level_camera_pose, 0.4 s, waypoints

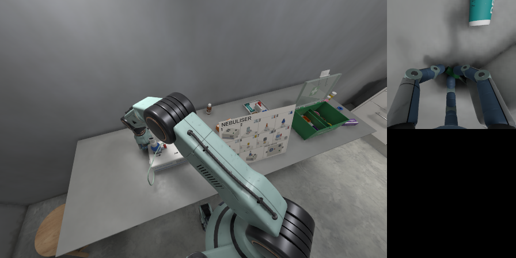R -279 715 372, 0 100 0, 56 0 -83, 18, tips 0 -24 146, 13 6 145, -12 5 145. Base. Camera 730, 0 82 57, 100 0 0
R430679343500600500556500417018t500500500i500500500m500500500 B500500500

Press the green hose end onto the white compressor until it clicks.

R425678348500600500550500414003i495499498m505499498
